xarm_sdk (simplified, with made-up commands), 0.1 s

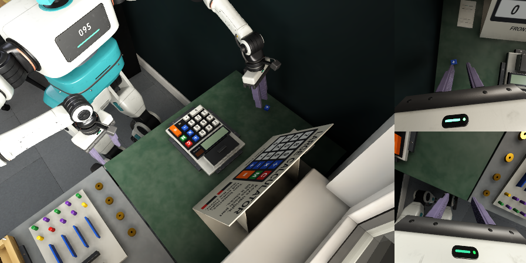R 320 -220 87, 0 0 -100, 0 -100 0, 70. L 683 273 66, 32 -2 -95, -4 -100 0, 38. Base. Camera 830 -403 905, -30 43 -85, 85 52 -3
right.set_servo_cartesian([320.0, -220.1, 87.4, -179.9, -0.2, 0.0])
right.set_gripper_position(465)
left.set_servo_cartesian([682.7, 273.4, 66.0, 179.7, -18.6, -2.1])
left.set_gripper_position(254)
base.move(0.0, 0.0, 0.0)

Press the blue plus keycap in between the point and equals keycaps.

right.set_servo_cartesian([320.1, -220.2, 86.9, -180.0, -0.2, 0.1])
left.set_servo_cartesian([702.3, 293.5, 54.9, 180.2, -20.1, -0.3])
base.move(-0.1, -0.1, 0.0)
